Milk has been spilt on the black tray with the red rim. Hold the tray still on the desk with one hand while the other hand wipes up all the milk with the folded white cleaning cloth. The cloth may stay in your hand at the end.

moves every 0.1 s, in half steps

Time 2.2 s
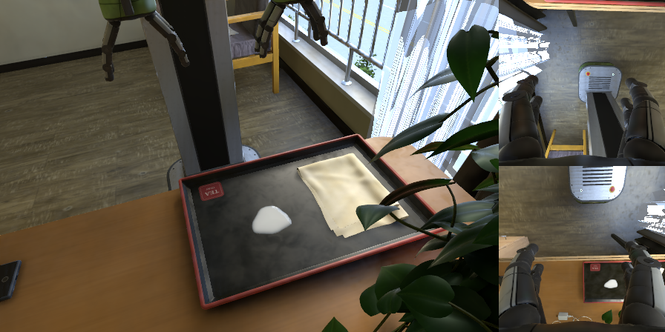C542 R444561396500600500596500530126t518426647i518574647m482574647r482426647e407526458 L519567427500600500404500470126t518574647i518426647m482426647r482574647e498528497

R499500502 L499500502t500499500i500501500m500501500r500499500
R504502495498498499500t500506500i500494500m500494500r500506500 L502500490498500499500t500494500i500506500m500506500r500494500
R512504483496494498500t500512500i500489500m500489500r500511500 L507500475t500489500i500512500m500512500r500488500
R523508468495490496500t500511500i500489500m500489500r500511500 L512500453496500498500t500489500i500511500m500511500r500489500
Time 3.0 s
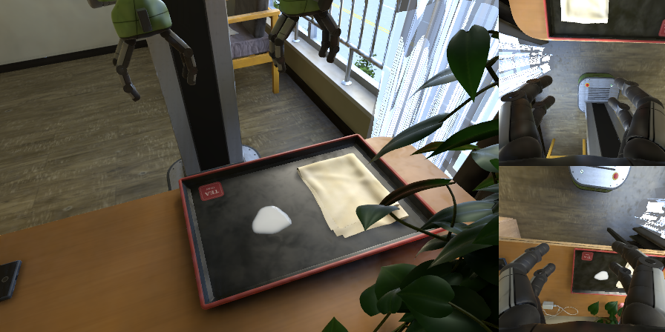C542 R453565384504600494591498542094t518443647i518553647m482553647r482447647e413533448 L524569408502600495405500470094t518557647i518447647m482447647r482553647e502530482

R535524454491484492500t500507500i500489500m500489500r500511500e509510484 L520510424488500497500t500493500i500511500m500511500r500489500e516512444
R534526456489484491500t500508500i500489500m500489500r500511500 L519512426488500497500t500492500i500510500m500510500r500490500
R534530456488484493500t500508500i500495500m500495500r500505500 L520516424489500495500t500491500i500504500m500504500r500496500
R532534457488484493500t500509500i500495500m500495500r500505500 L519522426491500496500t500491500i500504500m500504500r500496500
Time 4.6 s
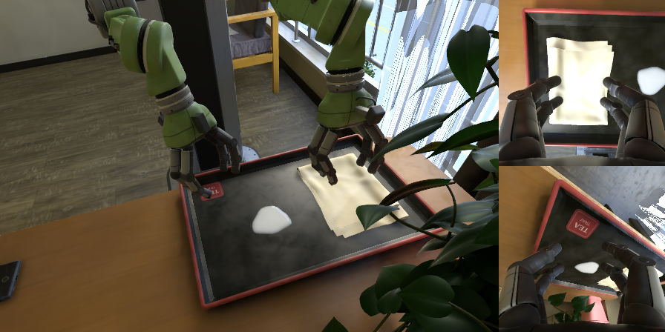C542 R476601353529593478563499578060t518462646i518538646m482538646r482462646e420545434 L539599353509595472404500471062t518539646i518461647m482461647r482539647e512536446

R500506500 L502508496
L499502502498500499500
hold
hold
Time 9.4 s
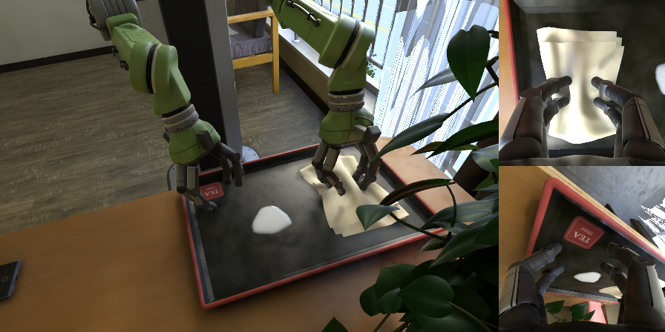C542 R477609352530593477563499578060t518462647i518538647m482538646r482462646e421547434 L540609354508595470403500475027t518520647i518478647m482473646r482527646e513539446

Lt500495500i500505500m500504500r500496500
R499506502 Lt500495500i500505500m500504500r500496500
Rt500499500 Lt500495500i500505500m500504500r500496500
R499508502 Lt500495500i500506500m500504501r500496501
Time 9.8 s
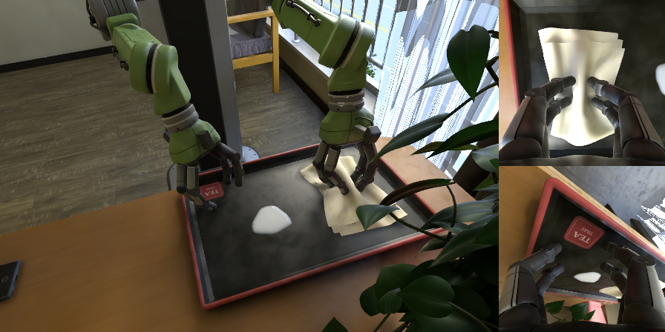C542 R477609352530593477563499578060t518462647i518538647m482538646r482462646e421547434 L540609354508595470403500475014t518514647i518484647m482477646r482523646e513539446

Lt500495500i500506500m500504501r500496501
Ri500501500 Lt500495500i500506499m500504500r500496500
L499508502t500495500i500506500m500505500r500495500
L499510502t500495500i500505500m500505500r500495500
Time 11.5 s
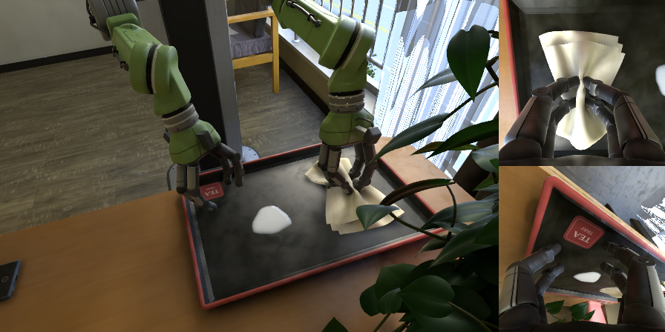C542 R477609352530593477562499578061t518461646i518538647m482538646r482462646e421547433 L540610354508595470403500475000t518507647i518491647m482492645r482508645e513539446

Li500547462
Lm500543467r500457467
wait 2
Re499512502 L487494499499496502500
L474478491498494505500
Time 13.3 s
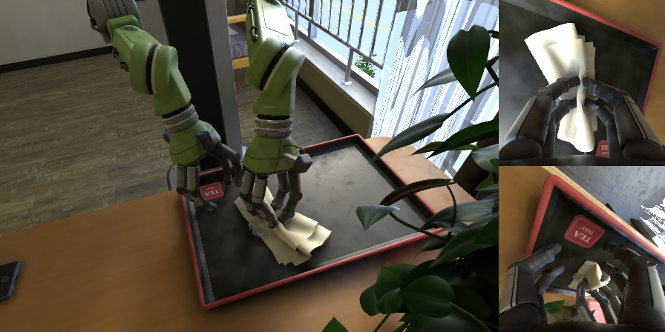C542 R477609352530593477562499578061t519462646i518539646m482538646r482462646e421548433 L502609335493592462414475455000t518507647i518491647m482492645r482509645e503534435

Ri500500501
hold
R499512502
L500512504
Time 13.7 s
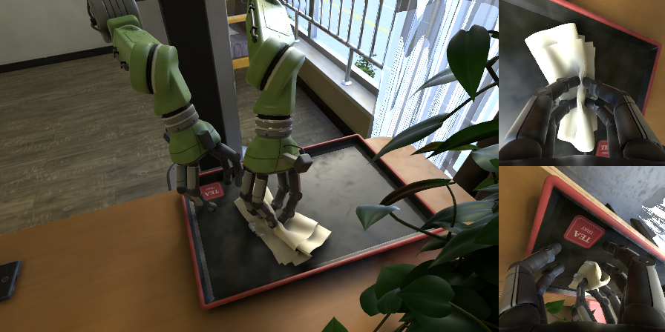C542 R477609352530593477562499578060t519462647i518538647m482538646r482462646e421548433 L502609336493592461414474455000t518507647i518491647m482492645r482509645e503534435

R498510504t499501500 L510512511
L519514517
L504512521
Ri500499500 L480510520502502501500
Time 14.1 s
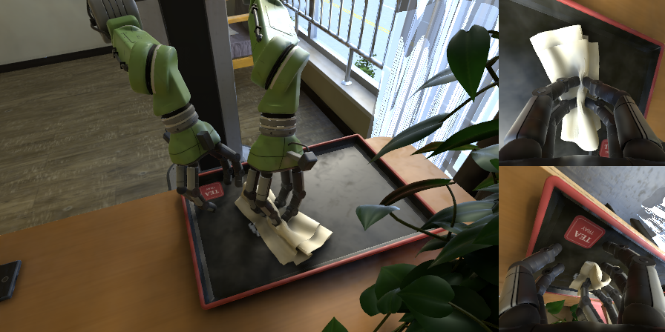C542 R477609352530593477563499578060t518463647i518539647m482538646r482462646e421548433 L504609337492592461414474455000t518507647i518491647m482492645r482509645e504536437

L463510506
L459512489500500500500
R499510502t501500500 L473512473
L494512465
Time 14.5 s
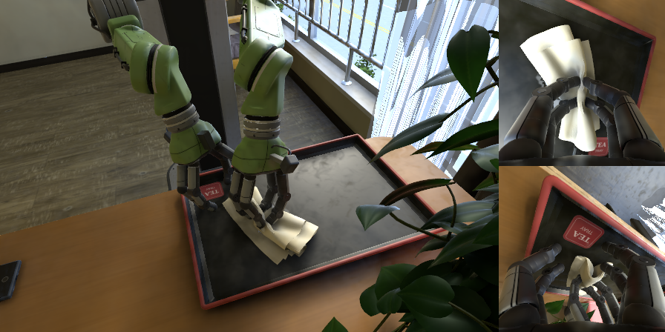C542 R477609352530593477562499578060t518462647i518538646m482538646r482462646e421548433 L497609335492592461414474456000t518507647i518491647m482492645r482509645e501534434

L524510471
R499512502 L548510484
L562510508
L563510532
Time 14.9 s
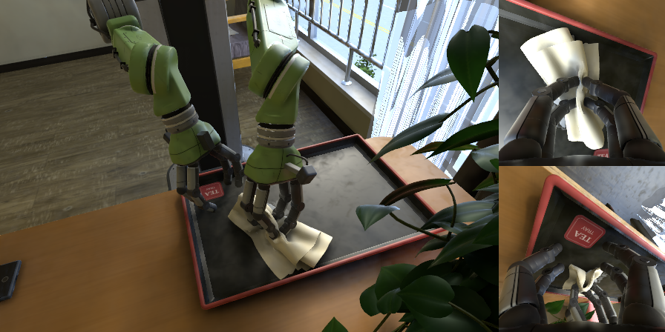C542 R477609352530593477562499578060t518463646i518539646m482538646r482462646e421548433 L504609331492592461414474456000t518507647i518491647m482492645r482509645e504530429

L544510550
R498510505 L518512558
Ri500499501 L485512555
Ri500499501 L455512544
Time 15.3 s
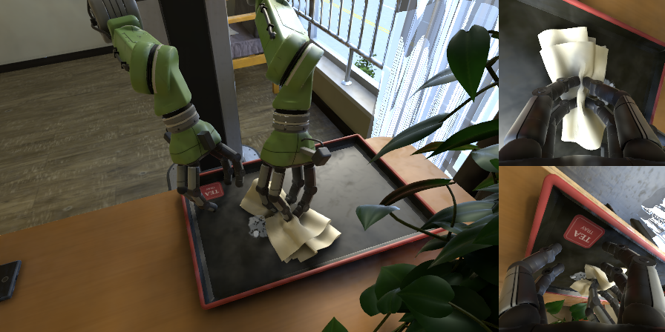C542 R477609352530593477562499578060t518462646i518538646m482538646r482462646e421548433 L509609339492591460415473456000t518507647i518491647m482492645r482509645e505537440

R498510504 L429514517
L421514492
L430514465
R497512501i500501501 L451512448
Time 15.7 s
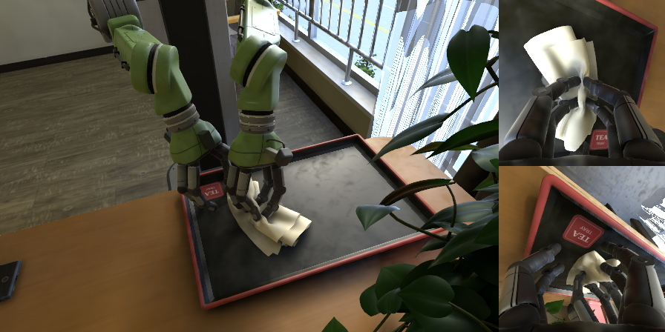C542 R477609352530592477562499578059t518461647i518537647m482538646r482462646e421548433 L494609339492592461414474456000t518507647i518491647m482492645r482509645e500536438

L486512442
L523512447
L559510465
L583510490
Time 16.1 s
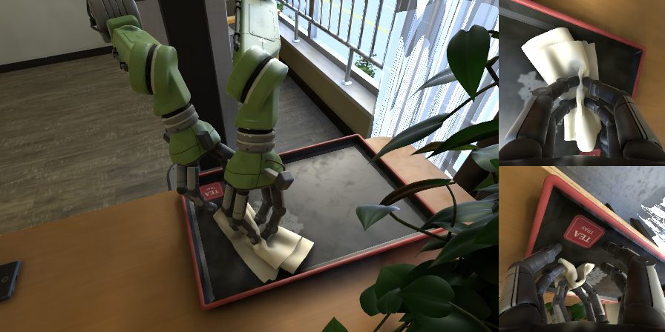C542 R477609352531592477562499578059t518463646i518538647m482538646r482462646e421548433 L494609328492592462414474456000t518507647i518491647m482492645r482509645e501526424

L589510521
L580510546
R498510505t500498501 L553510564
L521510572
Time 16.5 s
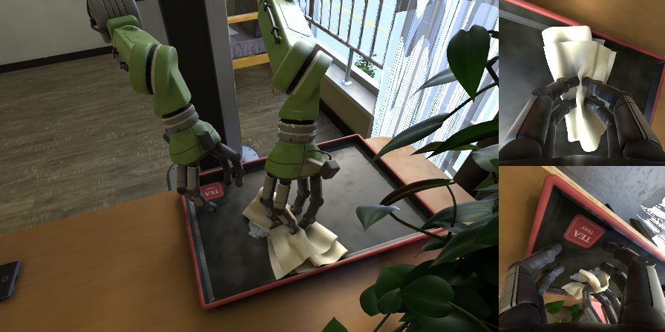C542 R477609352530593477562499578059t518462647i518538647m482538646r482462646e421548433 L511609334492592461414473456000t518507647i518491647m482492645r482509645e507532433

L483512564
L451512548
Ri500501500 L424512524
R499510502 L414514497
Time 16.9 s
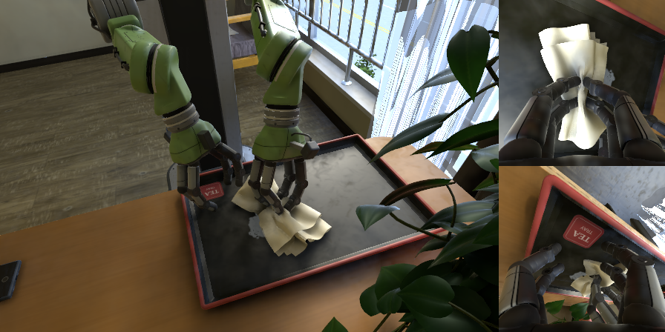C542 R477609352530593477562499578059t518462647i518537647m482538646r482462646e421548433 L503609343492592460414474456000t518507647i518491647m482492645r482509645e503537443

L422514468
L439514449
Ri500502500 L474512440
R499512502 L508512442
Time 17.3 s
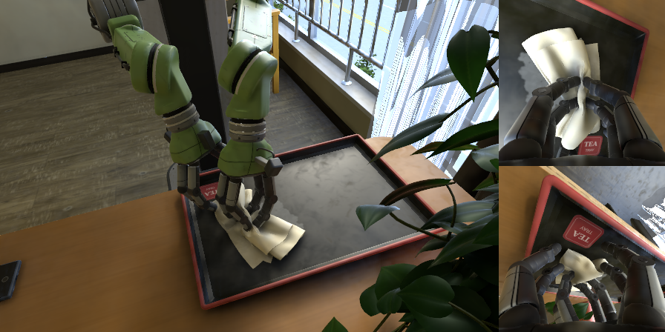C542 R477609352530593477563499578059t518462647i518537647m482538646r482462646e421548433 L491609335492592461414474456000t518507647i518491647m482492645r482509645e499531431

Rt501499500i500502500 L547510457
R498510504 L575510478
L587510510
L586510538
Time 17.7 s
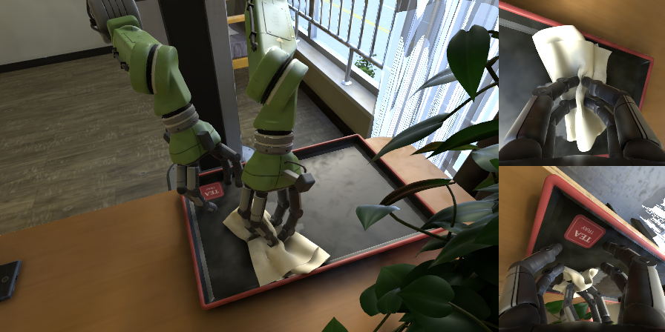C542 R477609352530593477563499578060t519463647i518539646m482538646r482462646e421548433 L503610327492592461414473456000t518507647i518491647m482493645r482509645e504526424

L566512559
L535512570
Rt500498500 L495514567
Rt500498500 L457514553
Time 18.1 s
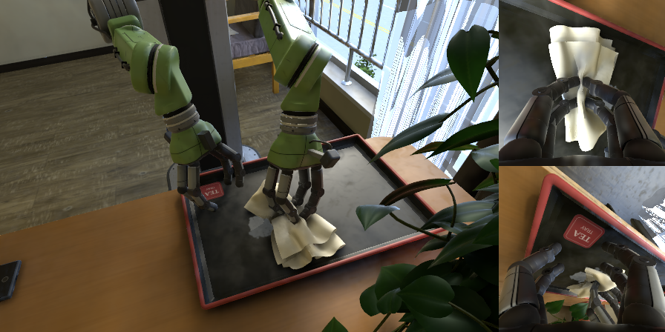C542 R477609352530593477562499578060t519462647i518538646m482538646r482462646e421548434 L511609339492591460415473456000t518507647i518491647m482492645r482509645e507534439

R497510503 L432514527
L421514501
L431514474
R499512502t500499500i500502501 L451514457
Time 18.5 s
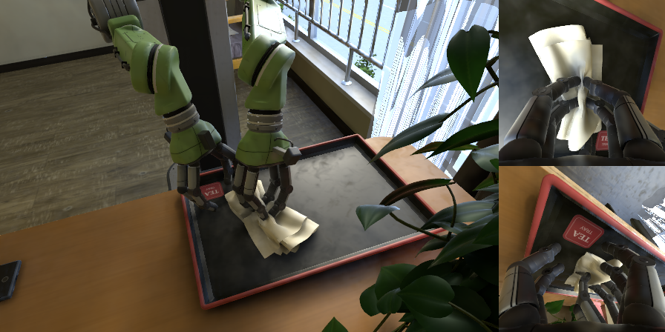C542 R477609352530592477562499578060t519461646i518537646m482538646r482462646e421548433 L497609339492592461414474456000t518507647i518491647m482492645r482509645e501534439

L486514452
L518512460
L546512479
R498512504t500499501i500502501 L561510500
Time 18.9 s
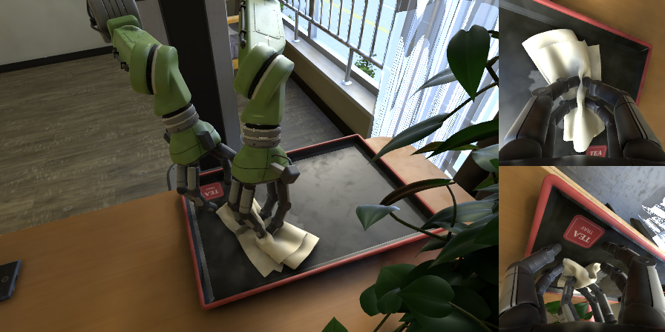C542 R477609352530592477563499578060t518462646i518538646m482538646r482462646e421548433 L497609331492592461414474456000t518507647i518491647m482493645r482509645e502528428

L557510525
R498510504 L539512541
L511512544
L488512538
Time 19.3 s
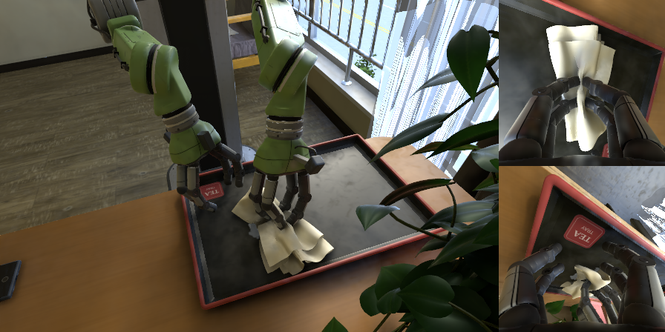C542 R477609352530593477563499578060t518462647i518538647m482538646r482462646e421548433 L506609336492592461415473456000t518507647i518491647m482492645r482509645e505532435

L468512523
L456512505
Rt500498500 L460514487
R498510504 L476514474
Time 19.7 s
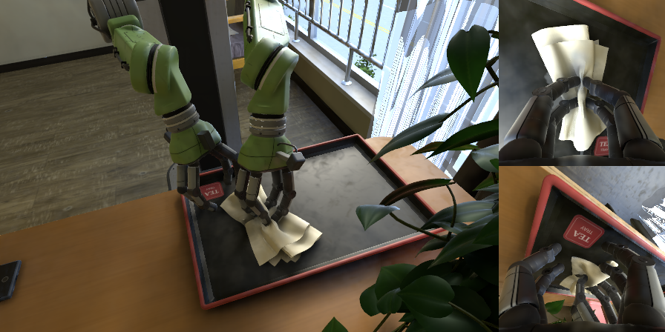C542 R477609352530593477563499578060t518462647i518538647m482538646r482462646e421548433 L499609337492592461414474456000t518507647i518491647m482492645r482509645e502532435

L500512474
R499512502 L523508482
Rt500499500 L546492505
L563474530
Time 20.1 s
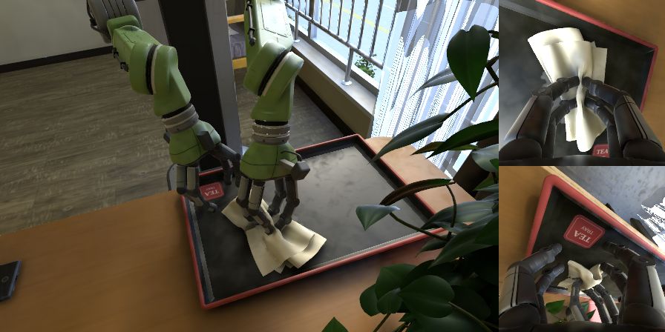C542 R477609352530593477563499578060t518463646i518539647m482538646r482462646e421548433 L502609333492592462414474456000t518507647i518491647m482492645r482509645e503529431

R498510505 L568456545
L566446553
R498508505t500498501 L563440556
L556438557
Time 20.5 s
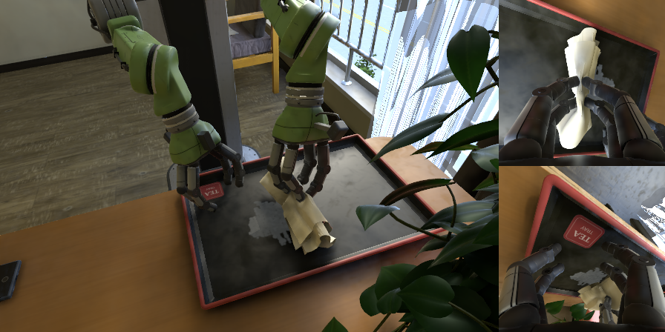C542 R477609352530593477562499578060t518462646i518538647m482538646r482462646e421548433 L516598344492592461414473456000t518507647i518491647m482492645r482509645e508532444

R498510504 L551436557
L547438558
L537448549
L527464538
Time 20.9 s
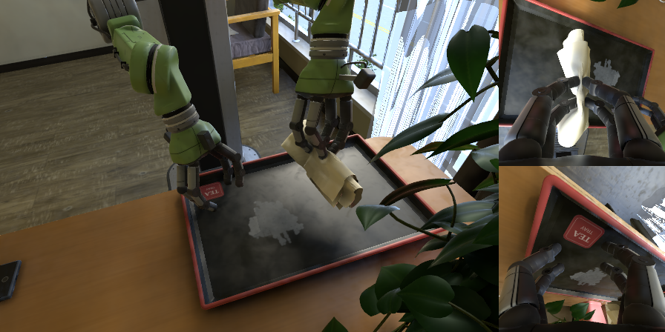C542 R477609352530593477563499578060t518462647i518538647m482538646r482462646e421548433 L526586355492591460414473456000t518507647i518491647m482492645r482509645e510532454

L515480520
L506494507
hold
Ri500502500
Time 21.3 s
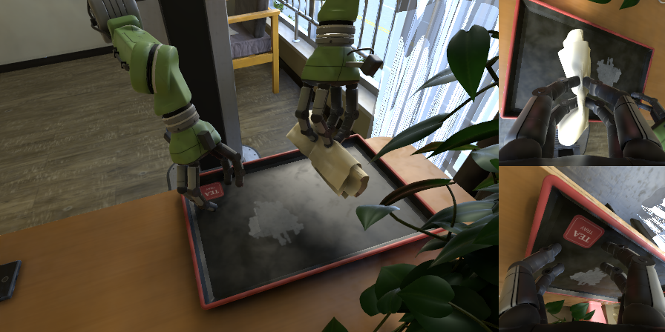C542 R477609352530593477563499578060t518462647i518538647m482538646r482462646e421548433 L528583358492592461414474456000t518507647i518491647m482492645r482509645e510531456

hold
hold
hold
hold
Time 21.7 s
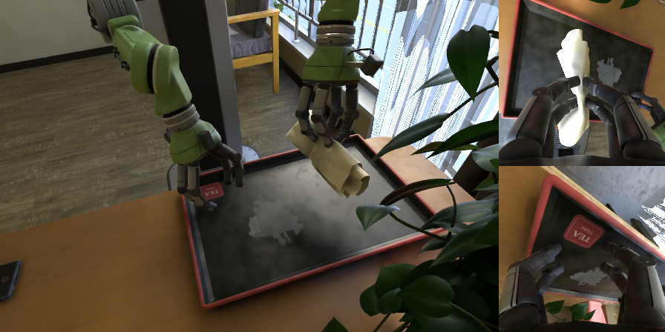C542 R477609352530593477563499578060t518462647i518538646m482538646r482462646e421548434 L528583358492592461414474456000t518507647i518491647m482492645r482509645e510531456

hold
hold
hold
hold
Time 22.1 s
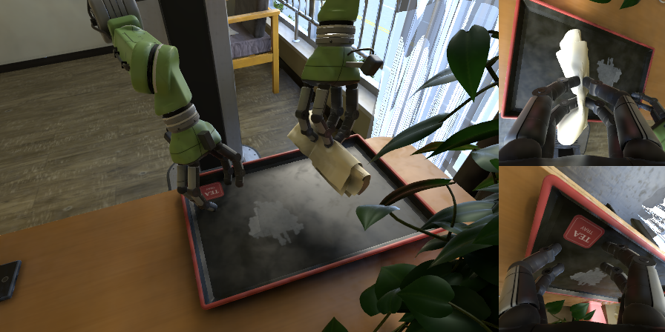C542 R477609352530593477563499578060t518462647i518538646m482538646r482462646e421548434 L528583358492592461414474456000t518507647i518491647m482492645r482509645e510531456

hold
Rt501499500
Ri500502501
hold
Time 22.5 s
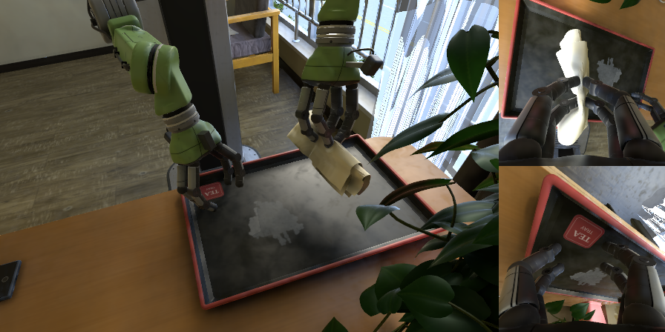C542 R477609352530593477563499578060t519462647i518538646m482538646r482462646e421548434 L528583358492592461414474456000t518507647i518491647m482492645r482509645e510531456

hold
Rt500499500
hold
hold
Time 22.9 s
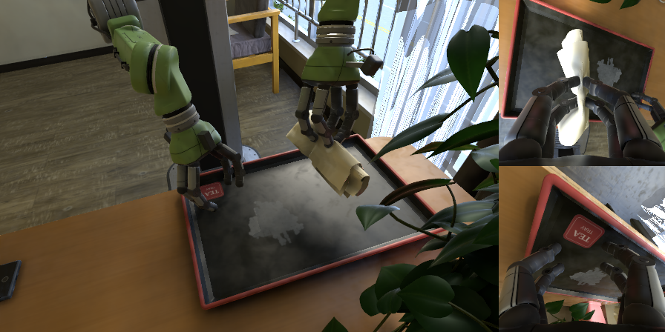C542 R477609352530593477562499578060t519462646i518538647m482538646r482462646e421548433 L528583358492592461414474456000t518507647i518491647m482492645r482509645e510531456

hold
hold
hold
hold
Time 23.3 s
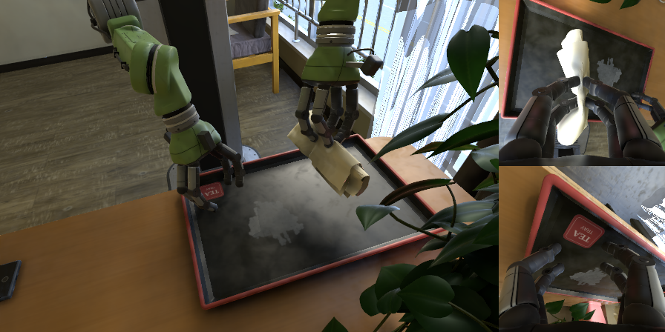C542 R477609352530593477562499578060t519462646i518538647m482538646r482462646e421548433 L528583358492592461414474456000t518507647i518491647m482492645r482509645e510531456

hold
R495488502
R491472505
R485446509t500501500i500500499
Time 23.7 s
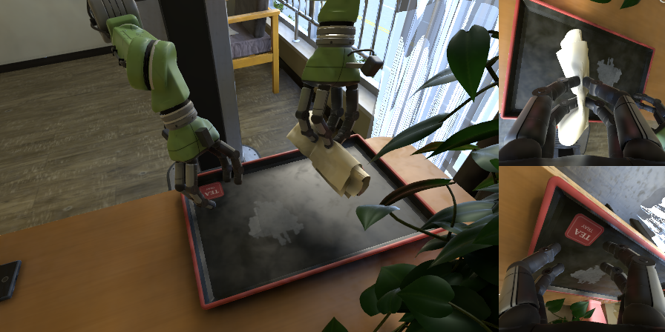C542 R477607352530593478562499578062t519461647i518540647m482538646r482462646e420548434 L528583358492592461414474456000t518507647i518491647m482492645r482509645e510531456

R479430519i500499499
R472424529
R469428537i500499500
R466436544
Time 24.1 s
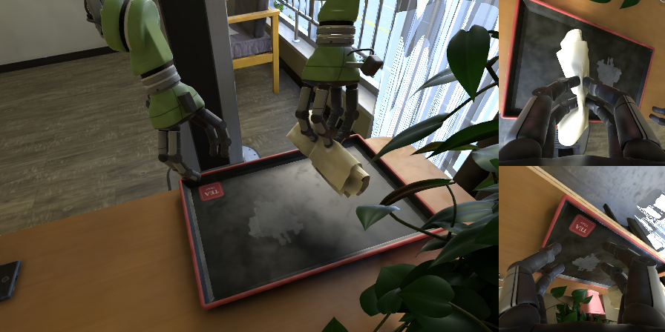C542 R471591358530592477563499578061t519462647i518539646m482538646r482462646e417547440 L528583358492592461414474456000t518507647i518491647m482492645r482509645e510531456

R466444548
R472460540
R479476528
R489488515
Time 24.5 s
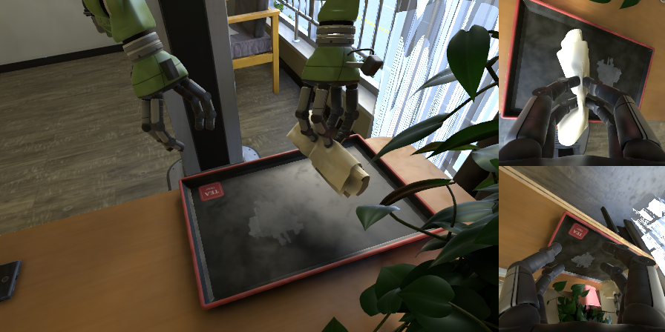C542 R465583366530592477563499578060t519462647i518538646m482538646r482462646e413546447 L528583358492592461414474456000t518507647i518491647m482492645r482509645e510531456

hold
R499500502
hold
hold
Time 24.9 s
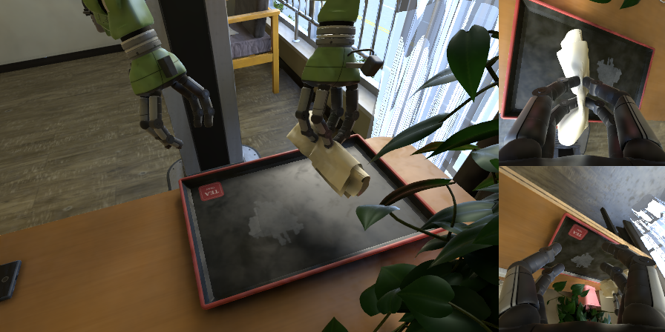C542 R465582366530593477562499578060t519462647i518538646m482538646r482462646e413546447 L528583358492592461414474456000t518507647i518491647m482492645r482509645e510531456

hold
hold
hold
hold
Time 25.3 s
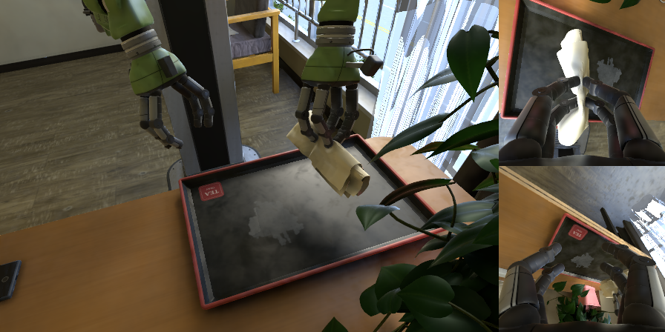C542 R465582366530593477562499578060t519462647i518538646m482538646r482462646e413546447 L528583358492592461414474456000t518507647i518491647m482492645r482509645e510531456

hold
hold
hold
hold
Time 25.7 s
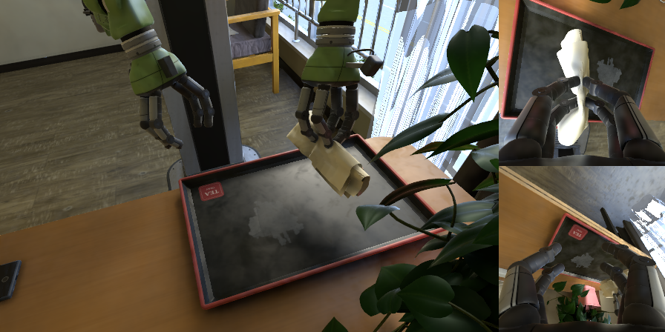C542 R465582366530593477562499578060t519462647i518538646m482538646r482462646e413546447 L528583358492592461414474456000t518507647i518491647m482492645r482509645e510531456

hold
hold
hold
hold
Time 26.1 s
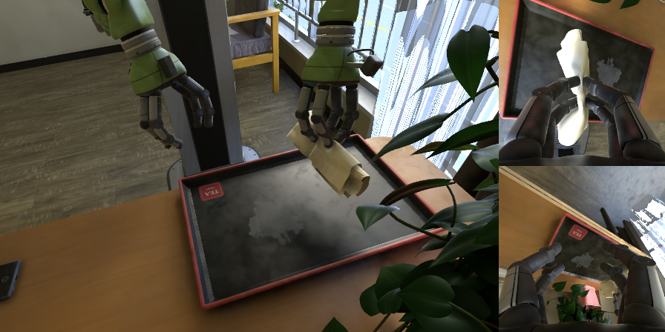C542 R465582366530593477562499578060t519462647i518538646m482538646r482462646e413546447 L528583358492592461414474456000t518507647i518491647m482492645r482509645e510531456

done
